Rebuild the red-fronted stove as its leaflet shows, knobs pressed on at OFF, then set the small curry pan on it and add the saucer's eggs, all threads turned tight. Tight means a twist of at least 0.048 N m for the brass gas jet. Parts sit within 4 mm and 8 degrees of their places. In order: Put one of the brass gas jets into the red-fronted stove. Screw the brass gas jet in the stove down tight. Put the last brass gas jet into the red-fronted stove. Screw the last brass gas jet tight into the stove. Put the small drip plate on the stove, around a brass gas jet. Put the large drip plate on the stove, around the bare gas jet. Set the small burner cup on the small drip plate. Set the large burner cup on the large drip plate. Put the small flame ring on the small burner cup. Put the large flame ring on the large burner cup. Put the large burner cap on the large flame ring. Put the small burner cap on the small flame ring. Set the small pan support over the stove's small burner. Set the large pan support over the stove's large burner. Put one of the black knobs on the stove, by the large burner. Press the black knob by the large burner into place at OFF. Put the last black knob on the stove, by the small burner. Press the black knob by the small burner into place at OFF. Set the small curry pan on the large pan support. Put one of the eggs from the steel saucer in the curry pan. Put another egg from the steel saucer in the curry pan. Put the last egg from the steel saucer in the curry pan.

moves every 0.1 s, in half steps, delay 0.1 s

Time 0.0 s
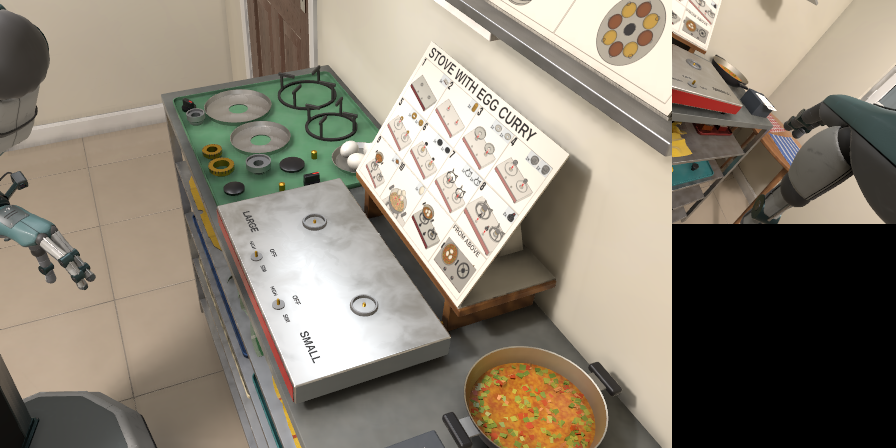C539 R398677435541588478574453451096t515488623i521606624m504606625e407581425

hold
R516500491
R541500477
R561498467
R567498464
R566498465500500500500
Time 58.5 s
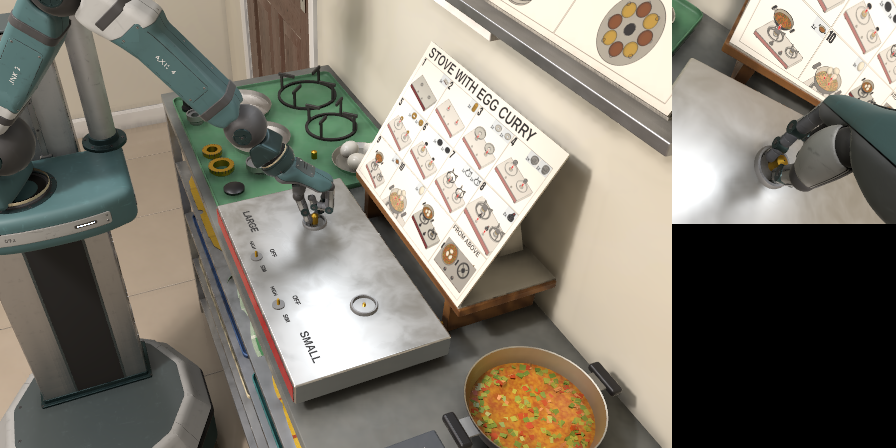C539 R491699502501600500600499497000t508537624i524551625m506545570e397587501

Rt512514495i497489495
Rt511516494
Rt509517493i498487494
Rt506518493i498486494
hold
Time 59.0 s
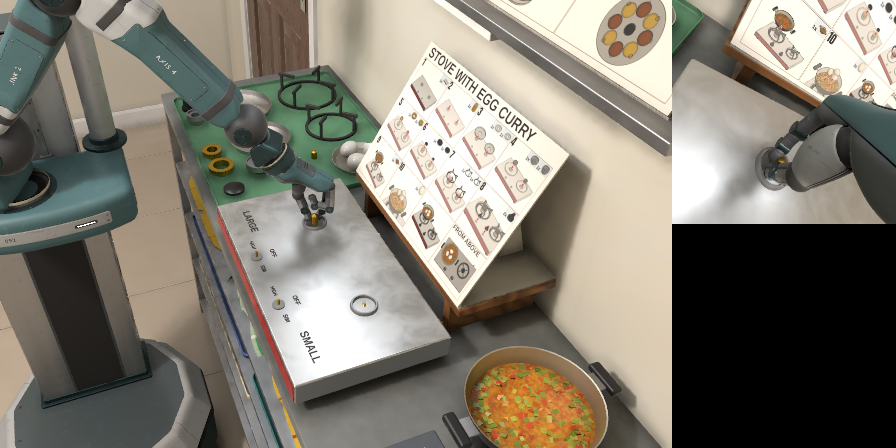C539 R491700502501600500600499497000t517536625i520554626m506545570e397587501

hold
Rt494489503i499505501
R493500493t494484503i499509501
Rt494484503
R497500494t491489502i502504500
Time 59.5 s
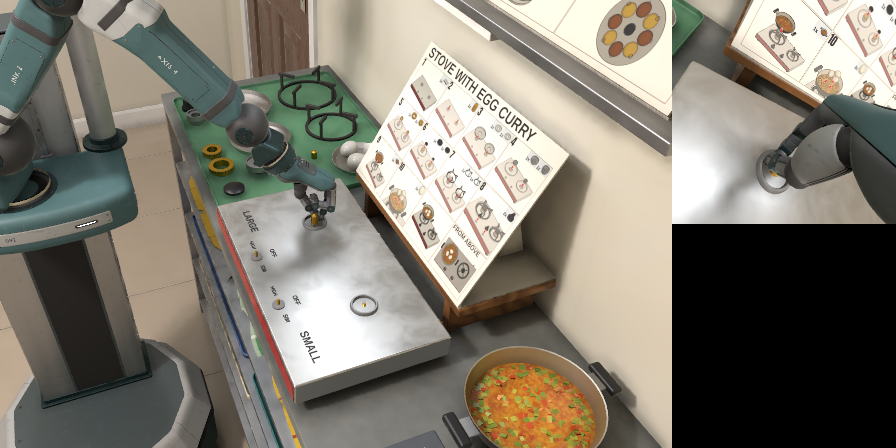C539 R492699503501600500600499497000t521543622i516557626m506545570e398587501

Rt489496501i507500500
R500500500t488502500i510497500
Rt489504500i509496500
Rt496507500i503495500
Rt505511499i498491498
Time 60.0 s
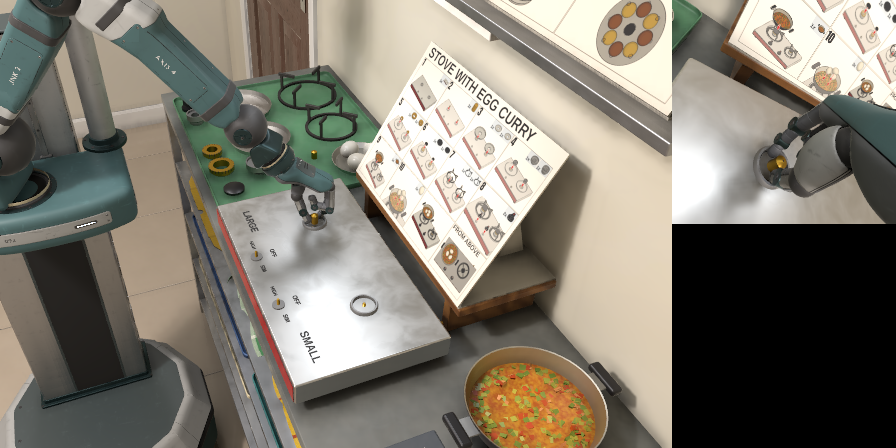C539 R491699502501600500600499497002t508534624i524557625m506545570e397587501

Rt510515497i494487496
Rt514511497i495490496
hold
Rt513512497
Rt512514495
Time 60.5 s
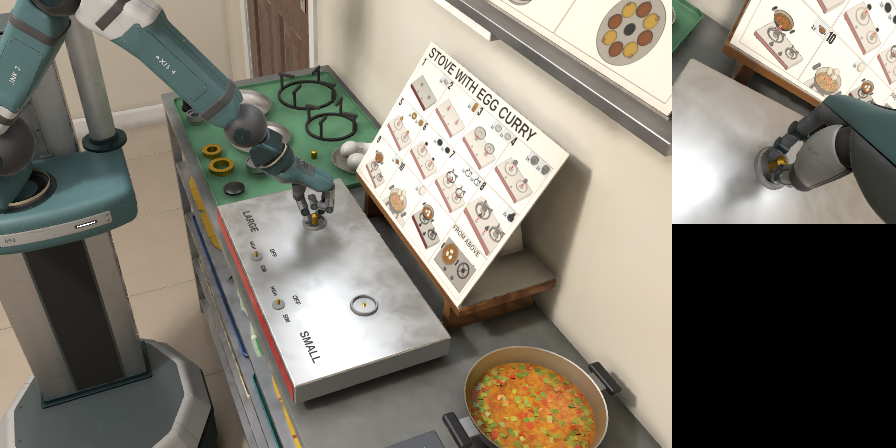C539 R491699502501600500600499497000t508537625i522553626m506545570e397587501

Rt510516494i497488494
Rt509517494i497487494
Rt508518493
Ri500485494
hold
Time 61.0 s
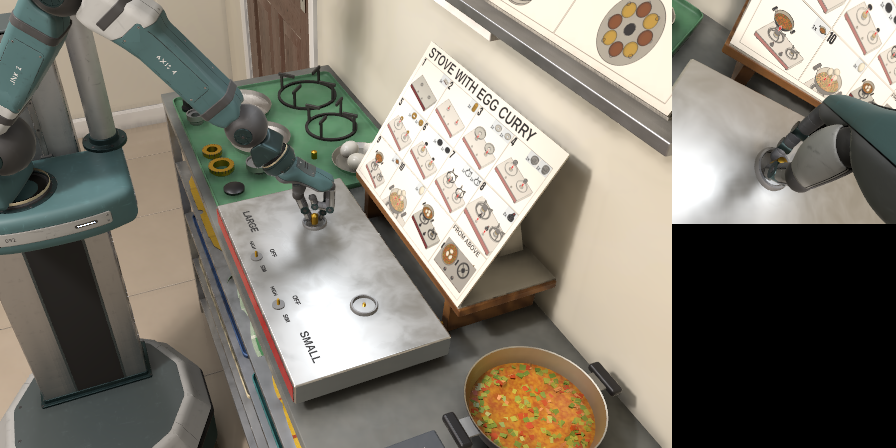C539 R491699502501600500600499497000t517536625i518555626m506545570e398587501

Rt497499499i498501500
Rt497496500i498504500
R499500499t496494500i498505500
Rt496495500i501504500
Rt491497500i505502500
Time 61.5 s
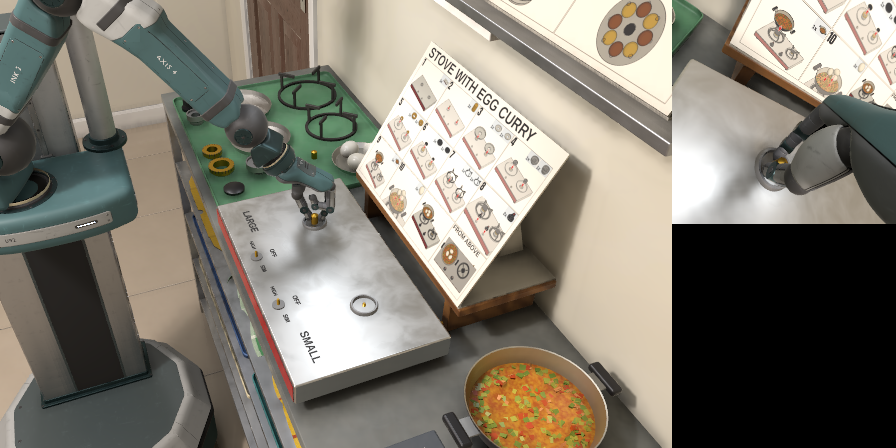C539 R491700502501600500600499497001t519535624i516559626m506545570e398587501

Rt488500500i509499500
Rt488503500i509496500
Rt494506500i506496500
Rt502509499i500493499
Rt509513498i496489497
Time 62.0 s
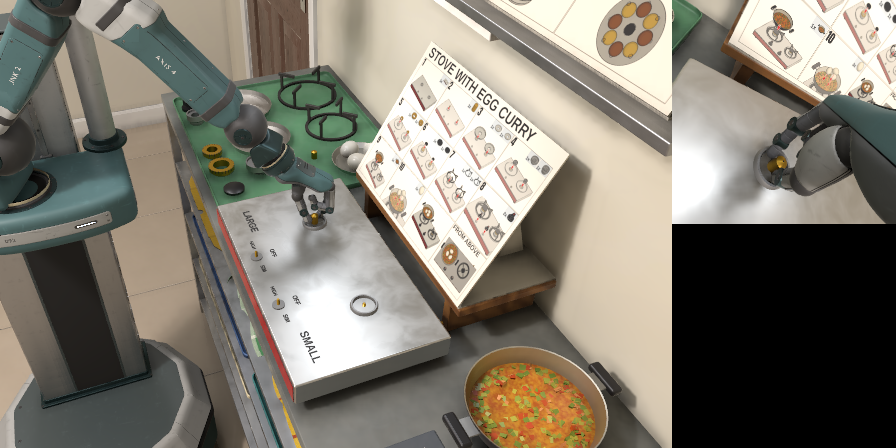C539 R491699502501600500600499497000t506536624i525554625m506545570e397587501

Rt512516496i494486495
Rt514511498i496491497
Rt513512497
Rt513513496i498490496
Rt511515495i497488495
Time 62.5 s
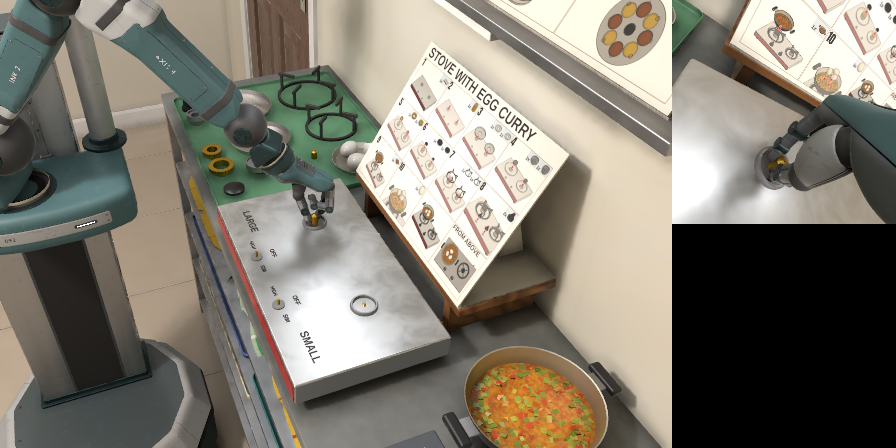C539 R491699502501600500600499497000t510536625i522553626m506545570e397587501

Rt511516494i497487494
Rt510517493
Rt508518493
Ri499485494
hold
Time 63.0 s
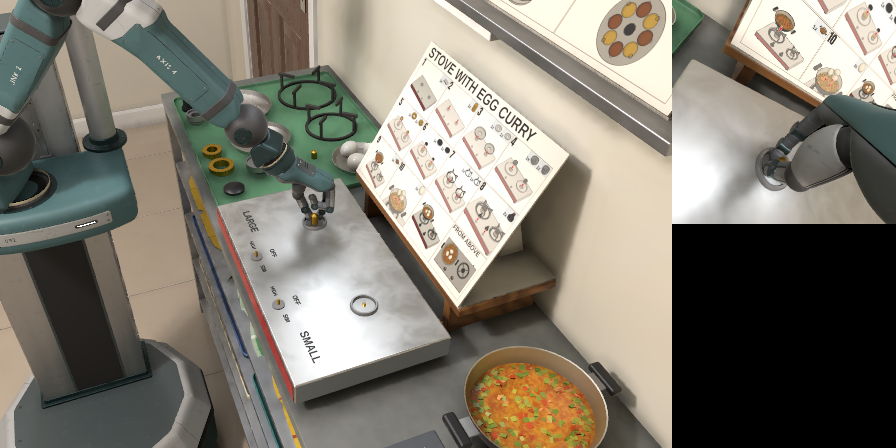C539 R491700502501600500600499497000t519537624i520554626m506545570e398587501

Rt494490502i497506501
Rt494486502i498508500
Rt494486502i500507500
Rt491491501i503504500
R499502499t489498501i508500500
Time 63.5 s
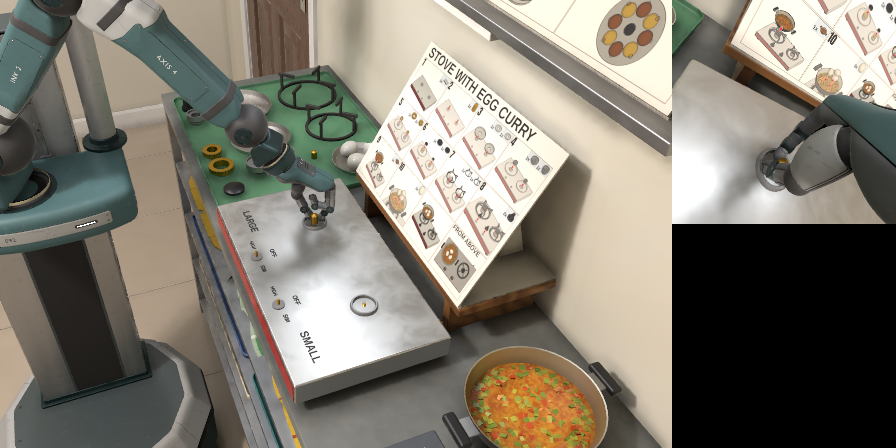C539 R491699502501600500600499497002t519535623i516560625m506545570e398587501

Rt488503500i510497500
Rt491505500i508496500
Rt498507500i502494500
Rt506511499i497491498
Rt511515497i494487496
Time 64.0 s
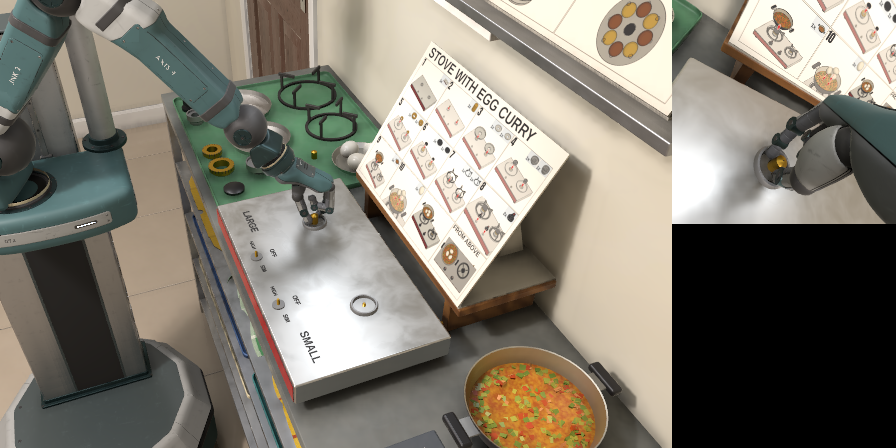C539 R491700502501600500600499497000t506536624i526554625m506545570e397587501

Rt514511498i496490497
Rt513511497i497491496
hold
Rt512514495i497489495
Rt510515494i497488494
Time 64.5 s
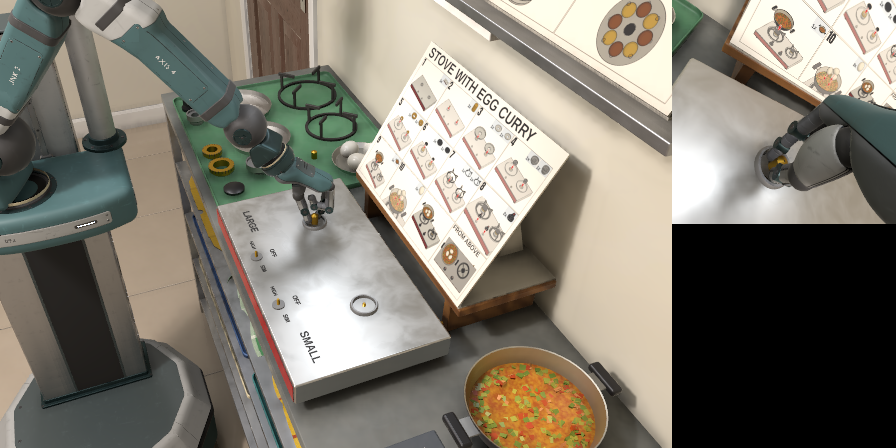C539 R491699502501600500600499497000t511536625i523553626m506545570e397587501

Rt509517494i497487494
Rt508517493
Rt507518493
hold
Rt500499499i499502500
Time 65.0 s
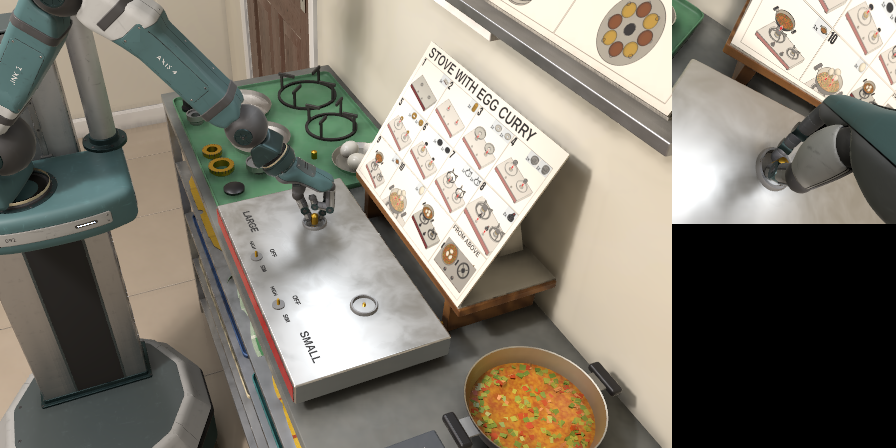C539 R491700502501600500600499497000t517536624i517555626m506545570e398587501

Rt499496499i498505500
Rt499495500i498505500
Rt496495500i501504500
Rt492497500i506502500
Rt488500501i509499501
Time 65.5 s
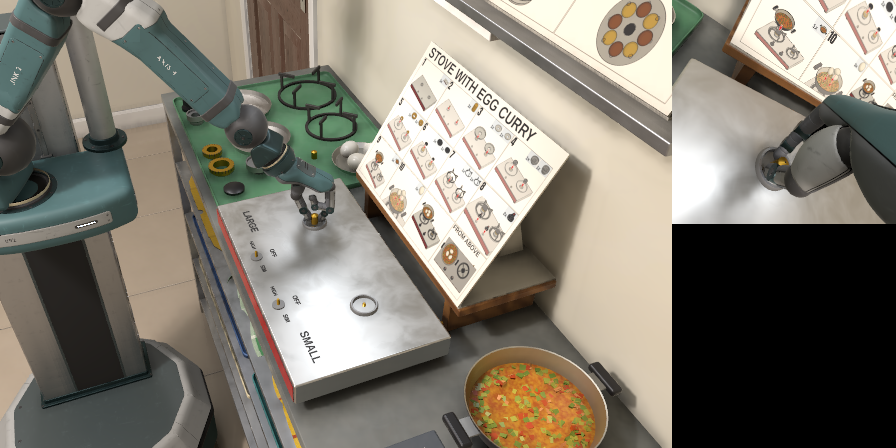C539 R491700502501600500600499497002t517535623i516559625m506545570e398587501

Rt488503501i509497501
Rt495506500i505496500
Rt503510499i499493498
Rt509514497i495488496
Rt512516496i495486495
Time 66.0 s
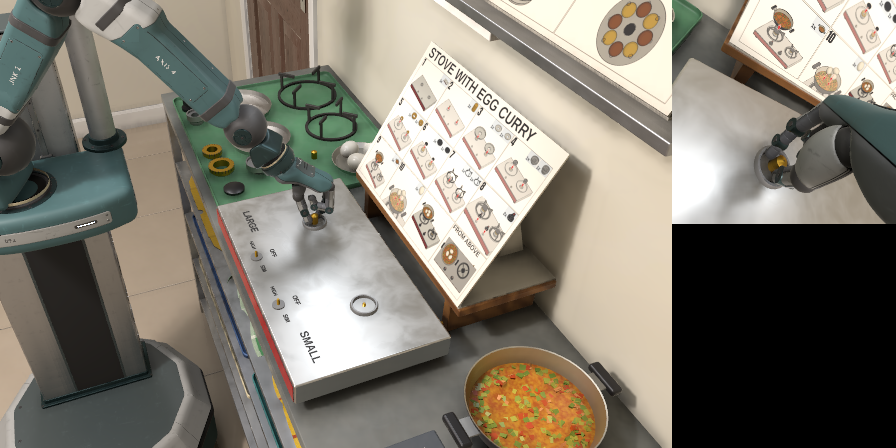C539 R491700502501600500600499497000t506537624i525553625m506545570e397587501

Rt513511498i497491497
Rt513511497
Rt513512497i497491496
Rt511513495i497490495
Rt511514495i497489495
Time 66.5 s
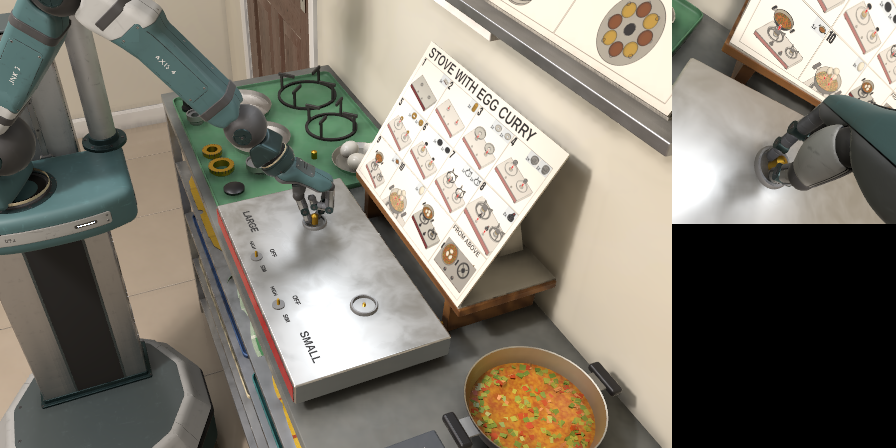C539 R491699502501600500600499497000t510536625i523553626m506545570e397587501

Rt510515495
Rt509516494
hold
hold
Rt499512496i499490496
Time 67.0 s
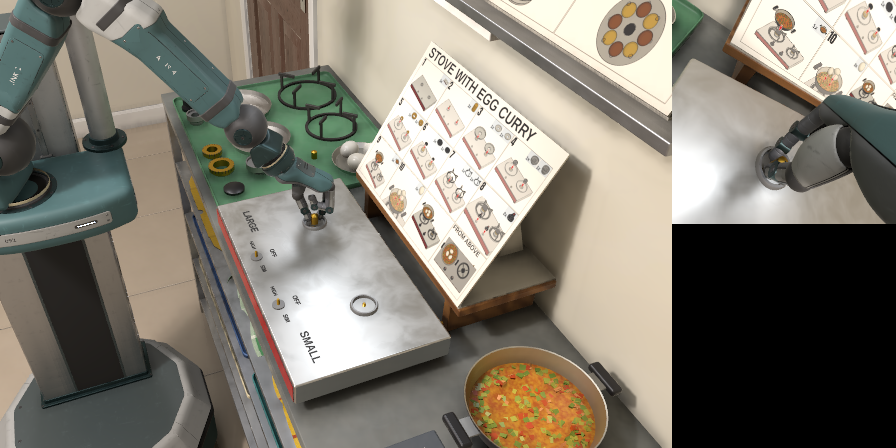C539 R491700502501600500600499497000t517537624i521554626m506545570e398587501

Rt495502499i500500499
Rt493496499i501506500
Rt495496499
Rt497496499i498505500
Rt500496500i497505501
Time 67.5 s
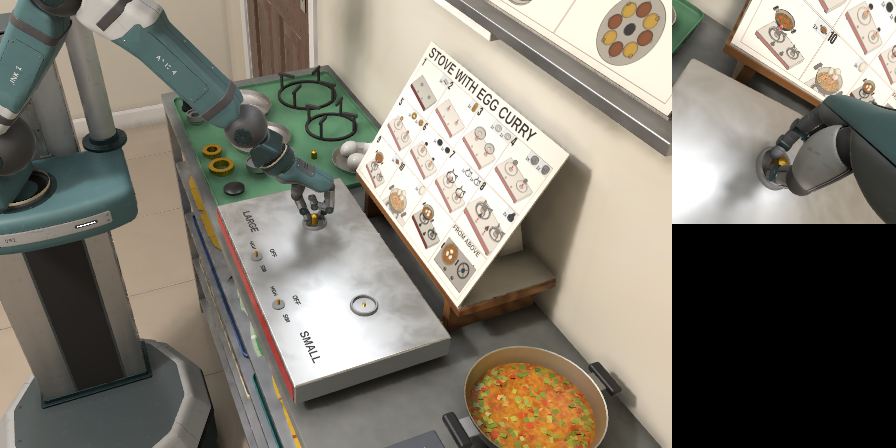C539 R491700502501600500600499497001t514535624i521557625m506545570e398587501

Rt501497501i496504501
Rt500500501i501500500
Rt501499501i499502500m500499502
Rt501498501i499503500m500499504
Rt501497501i498503501m500499504
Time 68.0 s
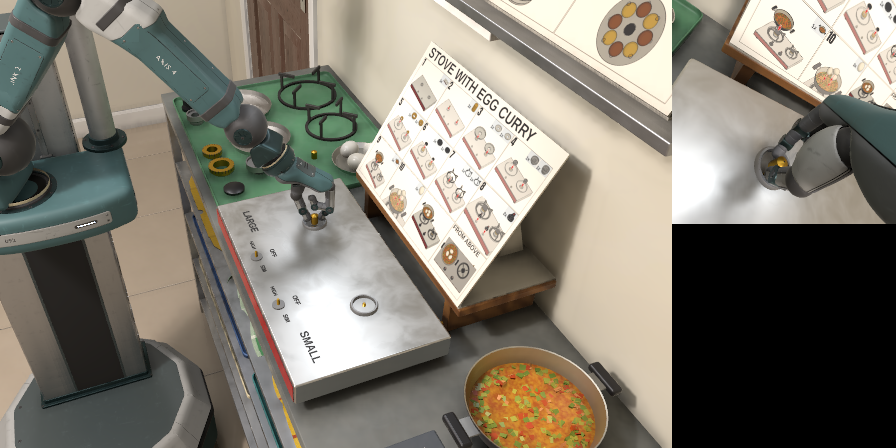C539 R491699502501600500600499497003t514534624i518560625m506544571e398587501

Rt501498501i498498501
R500502500
Ri499495500
Rt501503499i501496498
Rt501509497i501491496m500500498
Rt501515495i502486494m500500497
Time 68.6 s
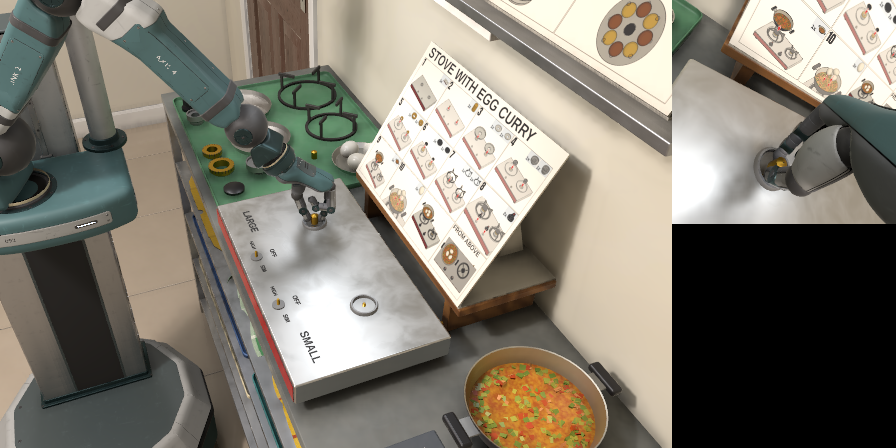C539 R491699502501600500600499497003t515533624i516558626m506544574e398587501

Rt501513496i502487495m500500497
Rt500507498i501492498m500500497
Rt500505499i501494498m500500497
Rm500500497
Ri501493498m500500497
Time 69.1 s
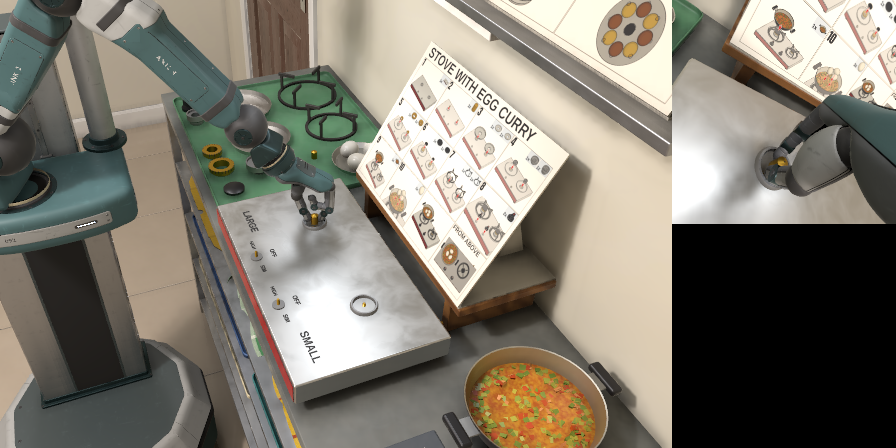C539 R491700502501600500600499497002t515534624i516558625m506544570e398587501

Rm500500497
hold
Rt500506498m500500497
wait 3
Rt501508497i501492497m500500502
Rt500496500i500504500m500500503
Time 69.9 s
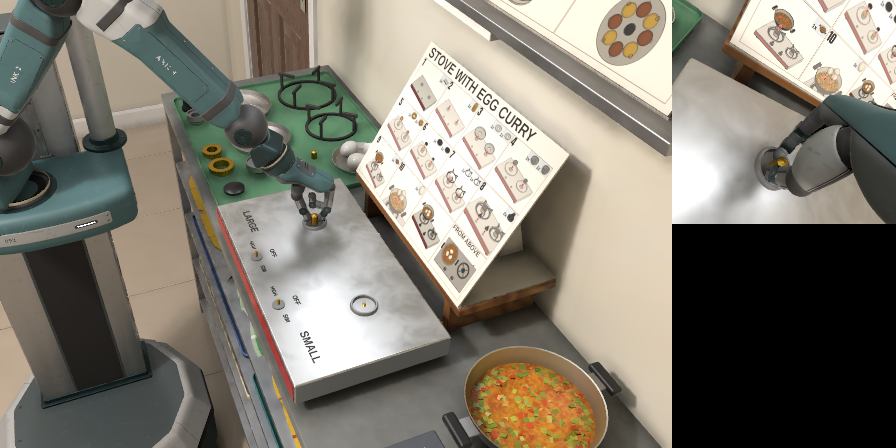C539 R491700502501600500600499497002t515534624i516558625m507544565e398587501

Rt498495500i501505500m500500503
Rt494496500i505503500m500500503
Rt490499501i509500501
Rt488502501i510498501m500500502
Rt493505500i507497500
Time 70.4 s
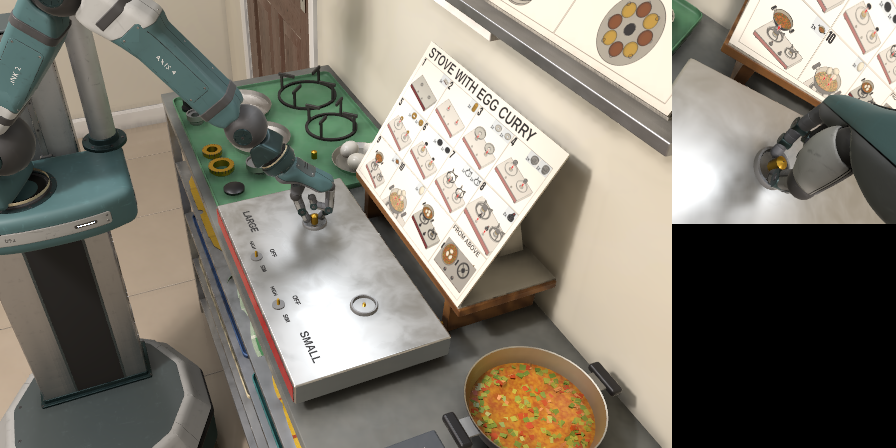C539 R491699502501600500600499497004t510533623i521559625m507544569e398587501

Rt499507499i501495499m500500501
Rt506512498i496490497m500500501
Rt510515497i494487496m500500501
Rt513510498i496492497
Rt512511497m500500501
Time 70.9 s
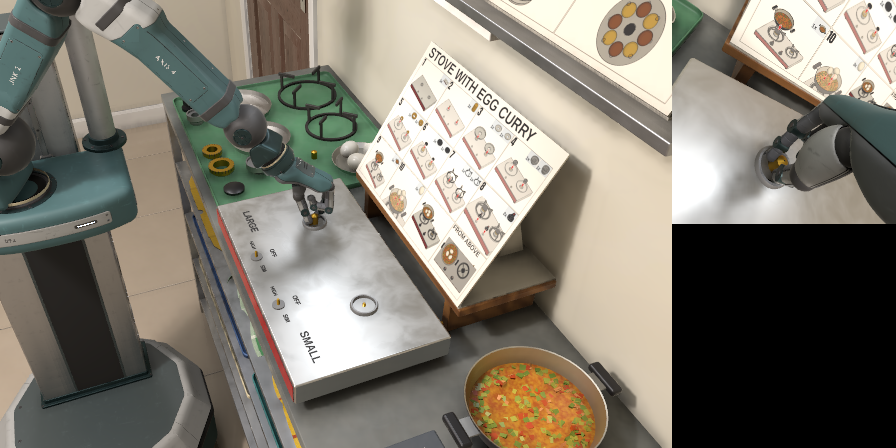C539 R491700502501600500600499497000t507537624i523551625m507544571e397587501

Rt512512497
Rt511513495i498491496
Rt510515494i497490495
Ri497489495
Rt508516494
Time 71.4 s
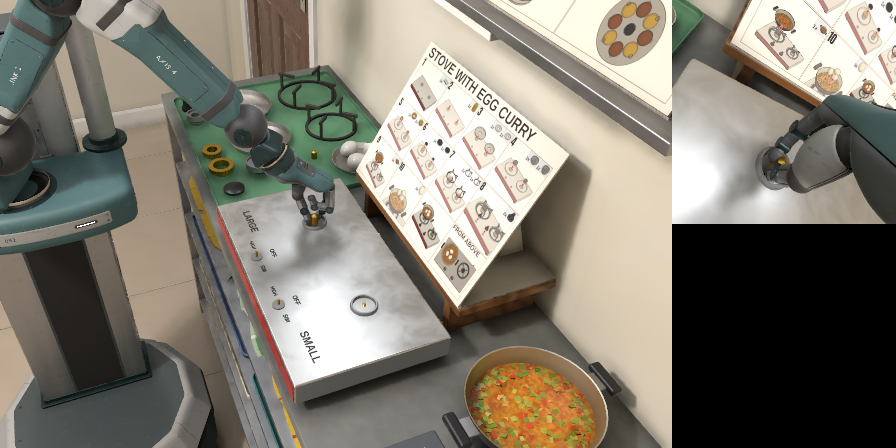C539 R491700502501600500600499497000t514536624i520553625m507544571e398587501

hold
Rt504516494
Rt496496500i497505501
Rt494489502i497508501
Rt494488501i498508500m500500501
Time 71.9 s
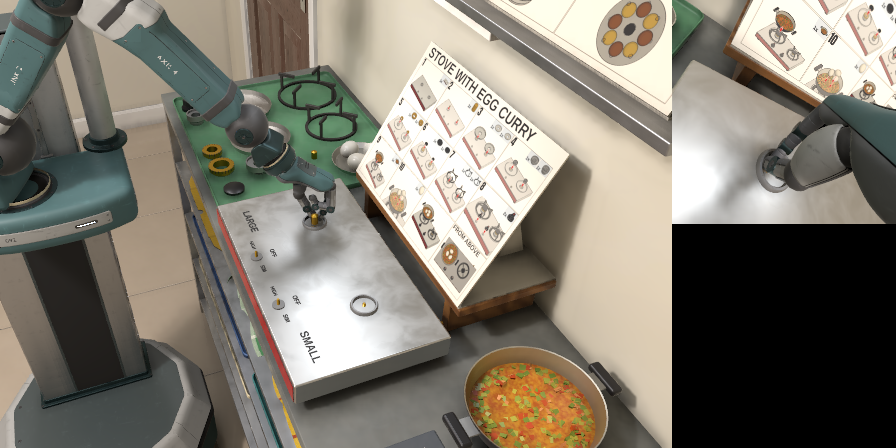C539 R492700503501600500600499497000t521540623i517556625m507544571e398587501

Rt492492501i502505500
Rt489496500i507502500
Rt487501501i511498501
Rt488503501i510497501
Rt496506500i504495500
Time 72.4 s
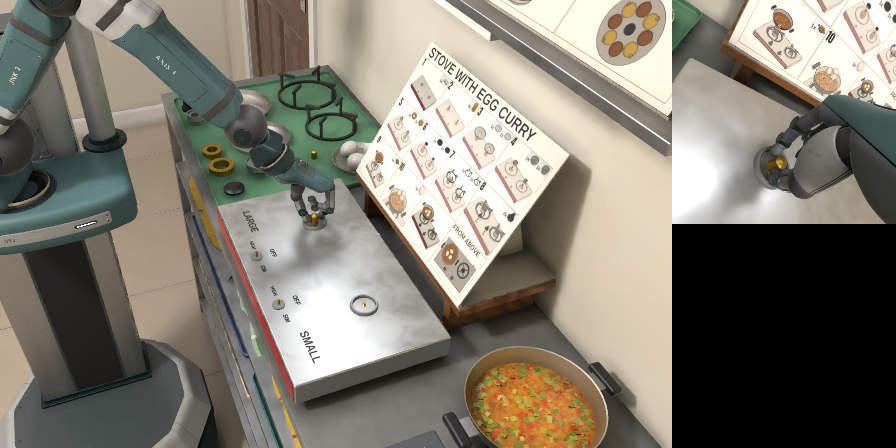C539 R491699502501600500600499497001t508534624i524557625m507544572e397587501

Rt504510498i498492498
Rt509514497i494488496
Rt513510498i495490497
Ri497492497
Rt512511497
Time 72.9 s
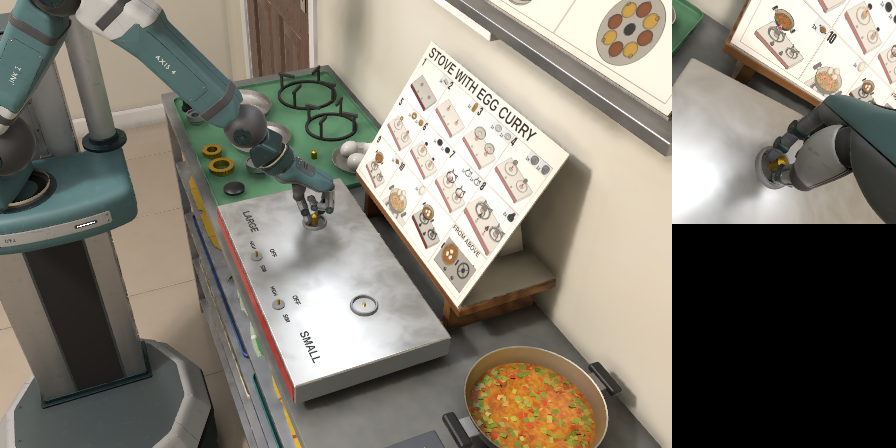C539 R491699502501600500600499497000t508537625i523552625m507544572e397587501

Rt511513496i497491496
Rt511514495i497490495
Rt511515494i497489494
Rt510516493i498488494
Rt508517493i498487494
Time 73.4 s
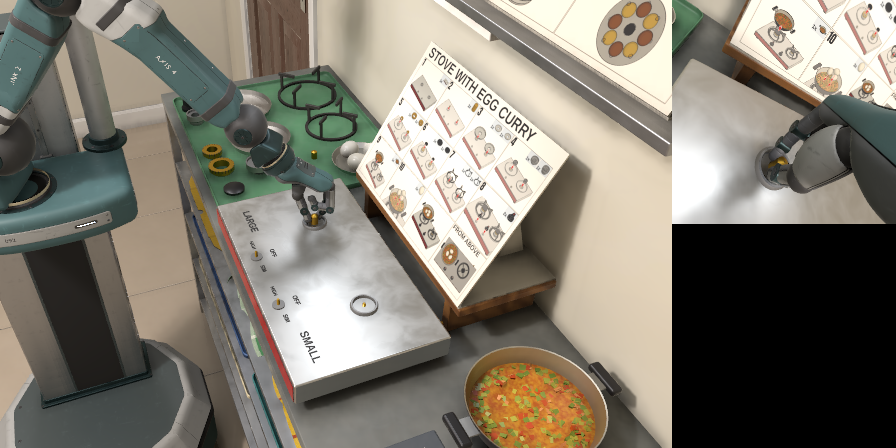C539 R491700502501600500600499497000t514535624i520554625m507544572e397587501

hold
Rt499498500i498503501
Rt498495500i499506501
Rt497493500i499507500
Rt495493501i500505500
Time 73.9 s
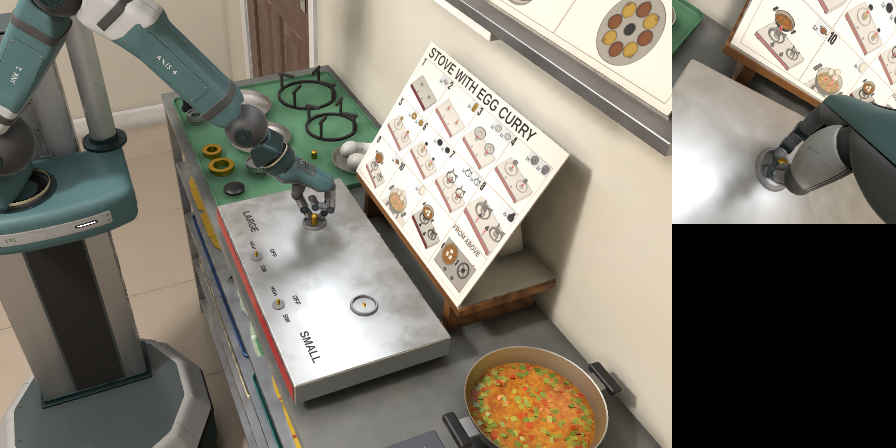C539 R491700502501600500600499497000t519536623i516558625m507544572e398587501

Rt491495501i505503500
Rt487499501i509500501
Rt487503501i510497501
Rt492505500i506496500
Rt501508499i501494499
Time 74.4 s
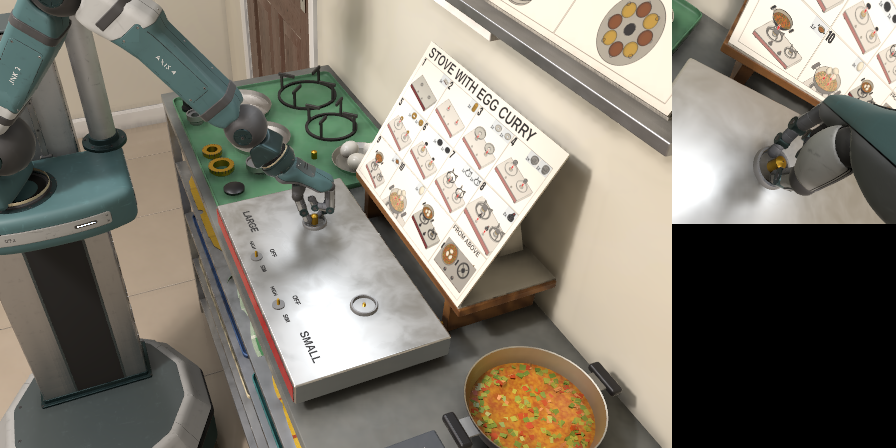C539 R491699502501600500600499497000t506536624i525556625m507544572e397587501

Rt507512498i496489497
Rt511515496i495486495
Rt513510498i496492497
Rt512511497i496492496
hold
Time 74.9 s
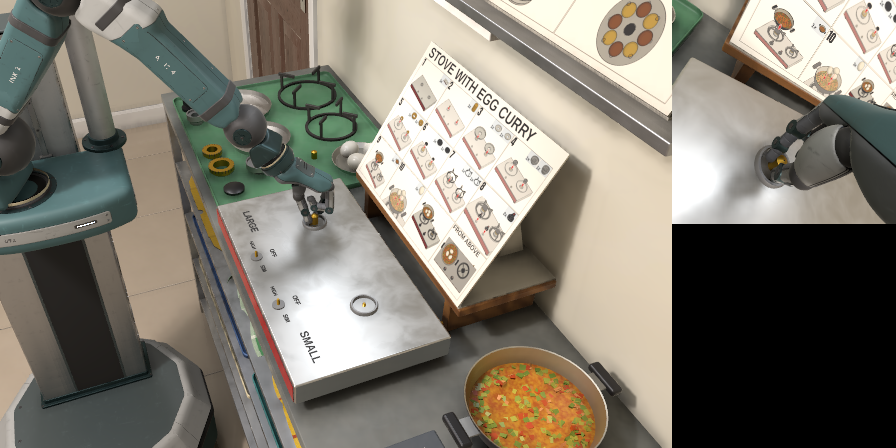C539 R491700502500600500600500497000t509537625i524551624m507544572e397587501

Rt510513495
Rt509515494i497490495
hold
Rt508516493
hold
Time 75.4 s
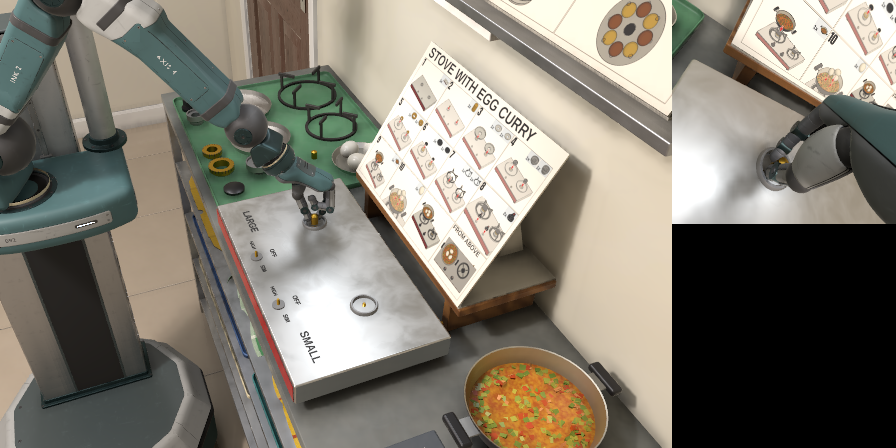C539 R491700503501600500600499497000t517537624i519553625m507544572e398587501

Ri500488495
Rt494490502i497507501
Rt494484503i498510501
R496500493t494484503i499510501
Rt491491502i503505501
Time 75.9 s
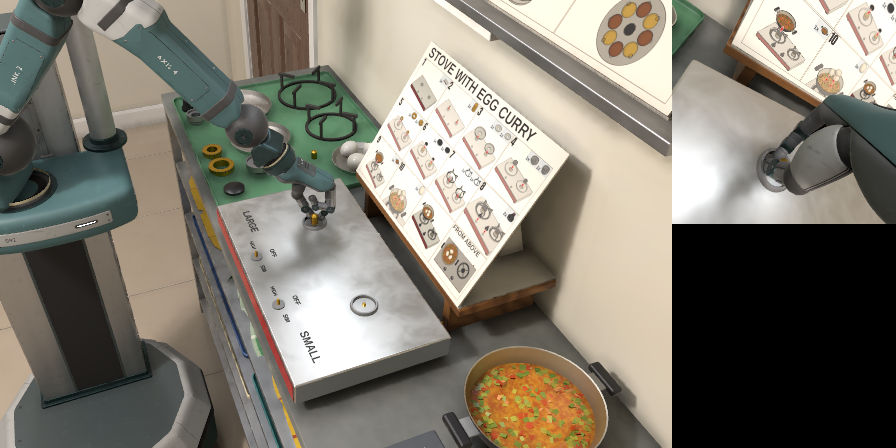C539 R491700502501600500600499497000t519536622i516559625m507544572e398587501

R500502500t488497501i508501500
Rt486502501i510497501
Rt490504501i508496501
Rt497507500i502495500
Rt505511499i498492498
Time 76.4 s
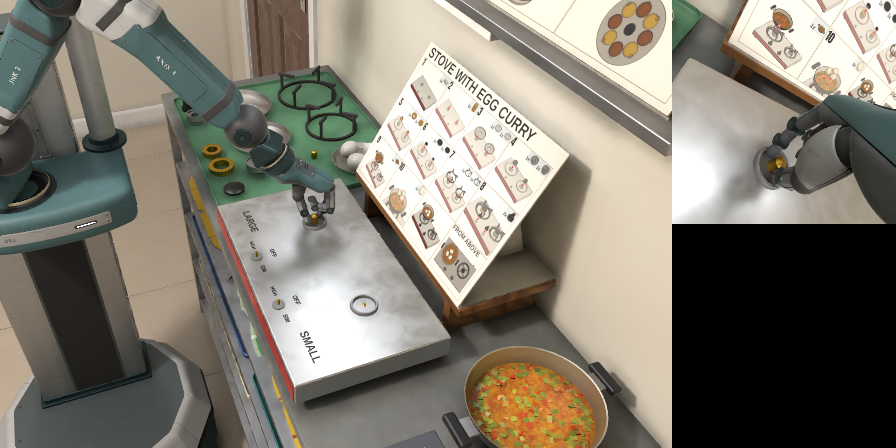C539 R491699502501600500600499497000t506536624i526554625m507544572e398587501

Rt510515496i495487495
Rt513510498i496491497
Ri496492497
Rt512511497i496492496
Rt512513495
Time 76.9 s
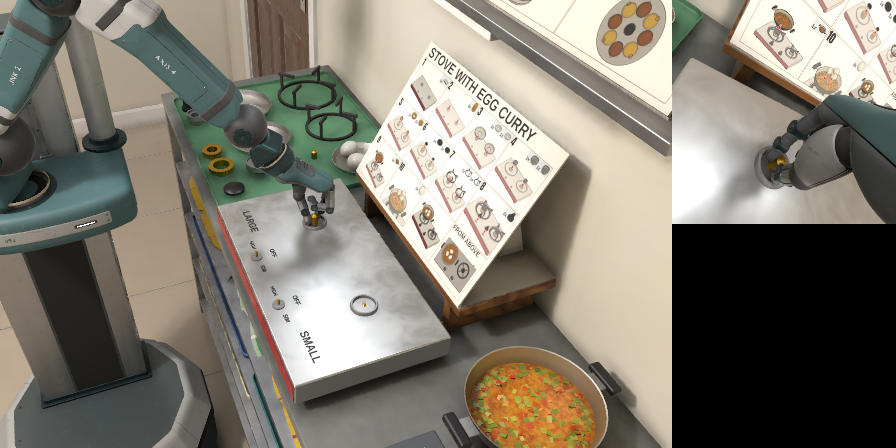C539 R491699502501600500600499497000t508536625i523552625m507544572e397587501

hold
Rt512516494i498489495
Rt511516494
Rt510517494
Rt510517493
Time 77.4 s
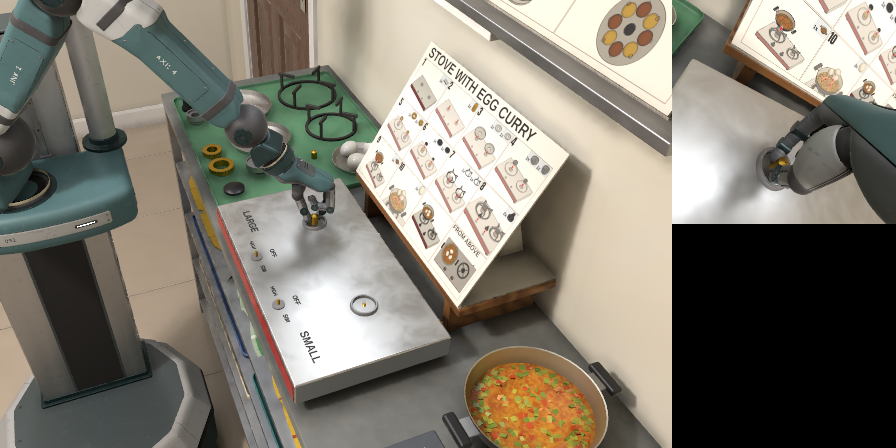C539 R491700503501600500600499497000t511535624i519553625m507544572e398587501

Rt505499500i496505501
Rt505496500i496508501
Rt504495500i497509501
Rt501496500i501505500
Rt494497500i506503500
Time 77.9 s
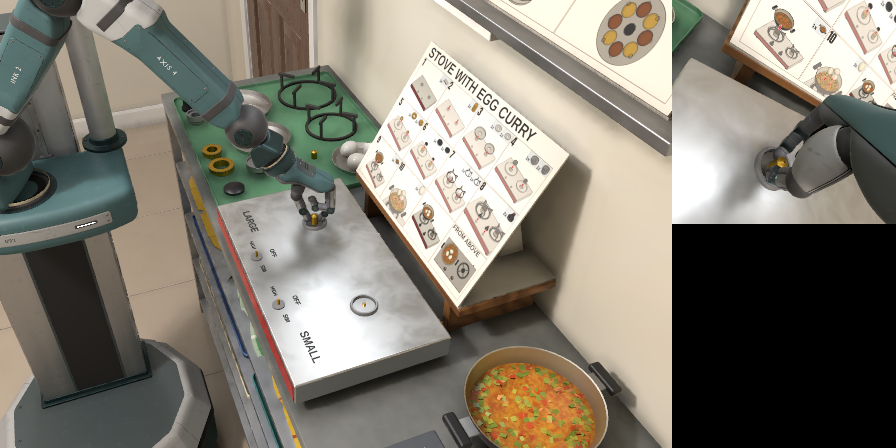C539 R491700502501600500600499497003t514534623i516559625m507544572e398587501

Rt490500500i510500500
Rt488503501i510498501
Rt494505500i505496500
Rt502509499i499493499
Rt508513497i495489496
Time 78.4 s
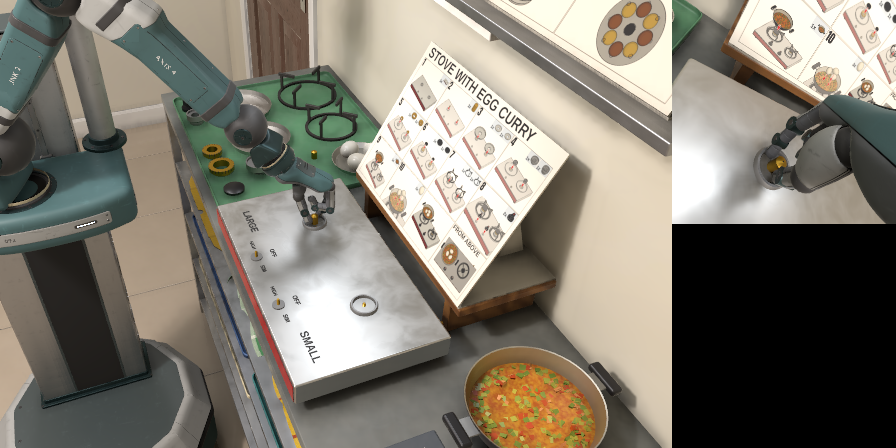C539 R491699502501600500600499497000t505536624i526553624m507544572e398587501

Rt511515497i495487496
Rt513510498i497492497
Rt513511498i497493497
Rt513512497i497492496
Rt513513495i497491495
Rt513514495i497490495
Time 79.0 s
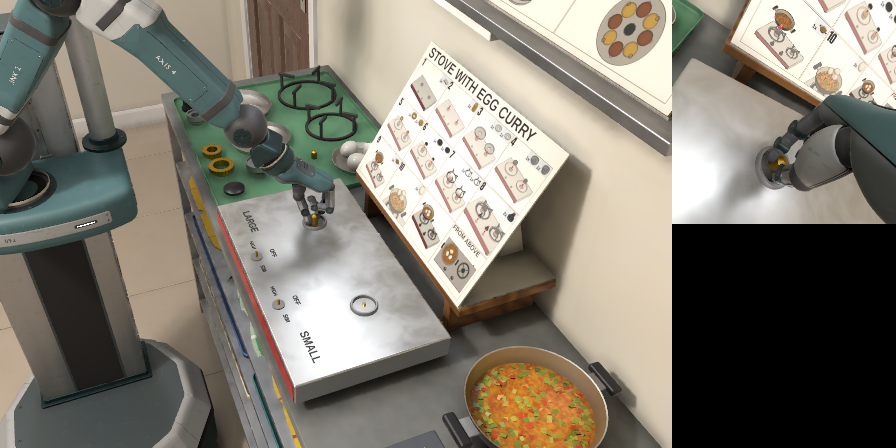C539 R491700502501600500600499497000t507537624i522552625m507544572e398587501

Rt514515494
Ri497489495
Rt514516494
hold
Rt510512496i501494497
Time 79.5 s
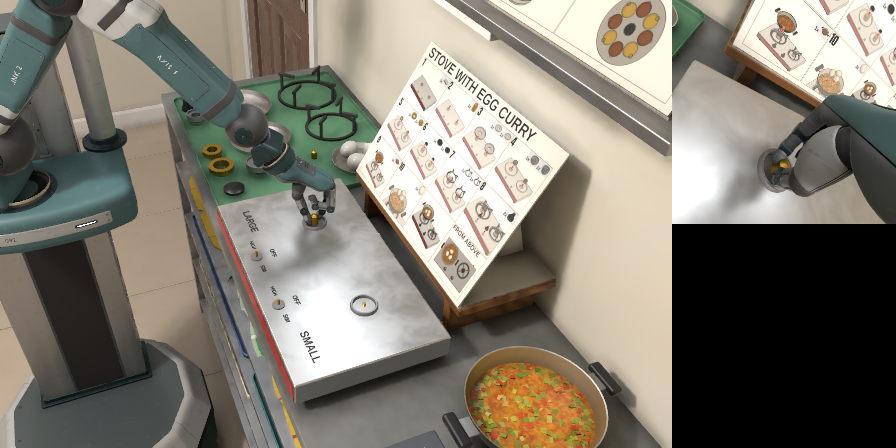C539 R491700503501600500600499498000t507535624i517553624m507544572e398587501

Rt502499499i500504500
R498500491500502500500t497488502i499511502
hold
Rt496492501
hold
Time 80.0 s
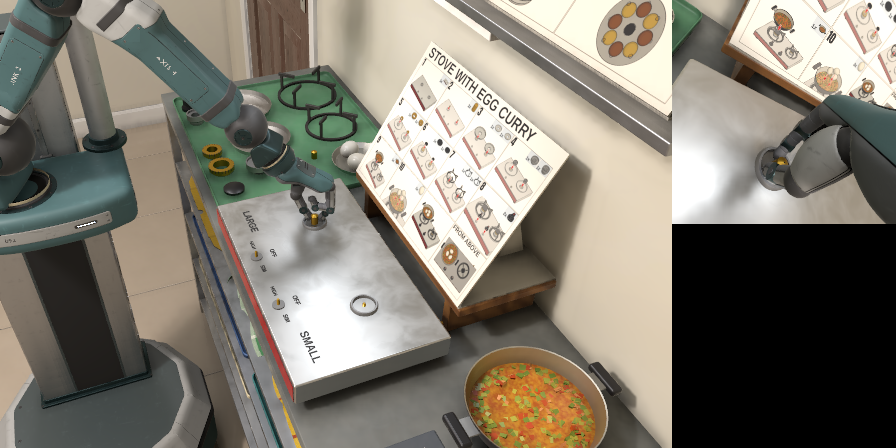C539 R491700502501600500600499497002t519535623i516559625m507544572e398587501

hold
Rt501500500i500501500
Rt499498501i499503500m500500501
Ri499504500
Rt499498502m500500501
R500500500t499496502i499504501m500499501
R500496500t498495502i499505501
R500496500499498501500
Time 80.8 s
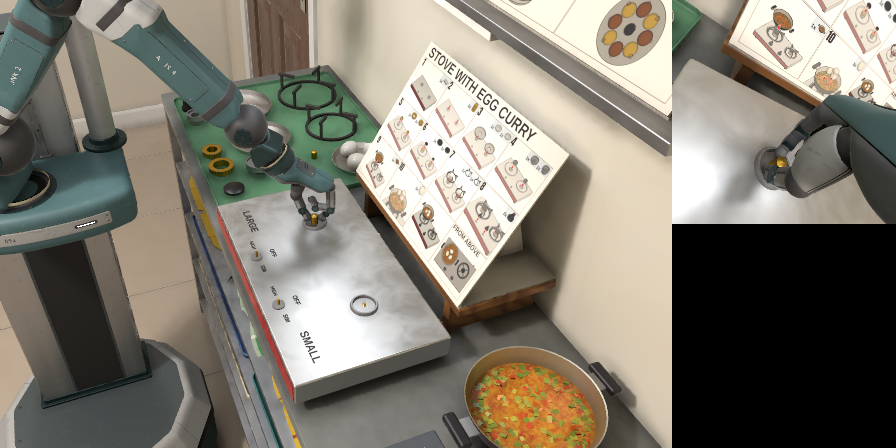C539 R491699502501600500600499497004t516534624i516561625m507544574e398587501

Rt498494501
R500498500500500500500i499504501
R500500500t499494501
Rt499494501
Rt500503501i500497501
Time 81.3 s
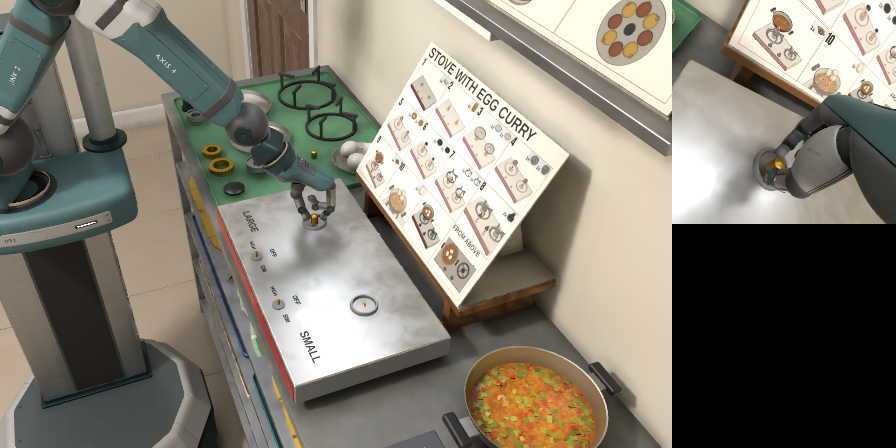C539 R491699502500600500600500497007t515531624i515563625m507543574e397587501

Rt500504500i500496500
Rt501505500i501494500
Rt501502500i501493500
Ri500498499
Rt501508497i501493497m500500499
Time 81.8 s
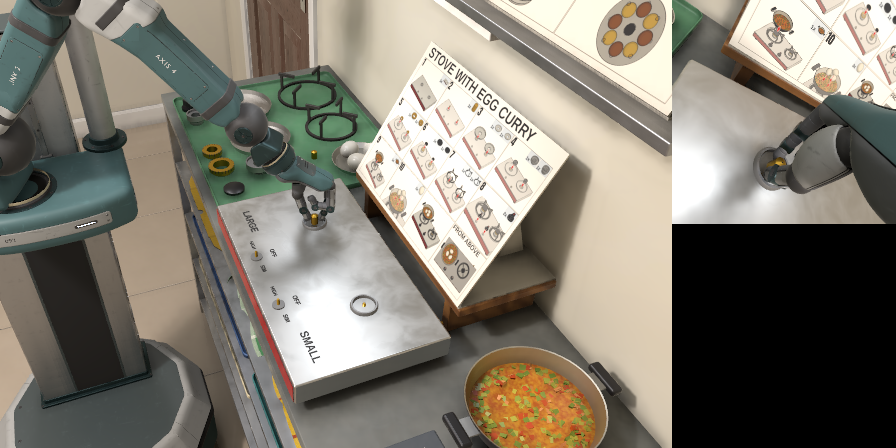C539 R491699502500600500600500497002t515534625i516559627m507543574e397587501

Rt501515495i502488495m500500497
Rt502517494i503485494
Rm500500497
Rm500500497
Rm500500497
Rm500500497
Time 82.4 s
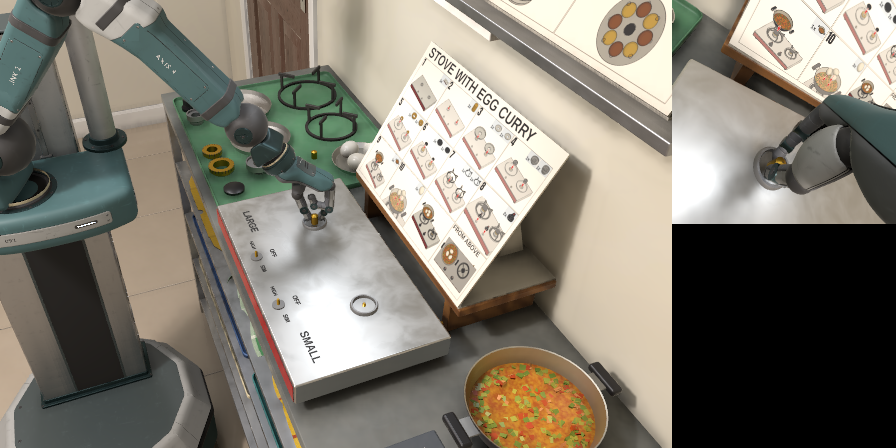C539 R491699502500600500600500497000t515535624i517558625m507543570e397587501

hold
Rm500500497
hold
Rm500500497
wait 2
Rm500501498
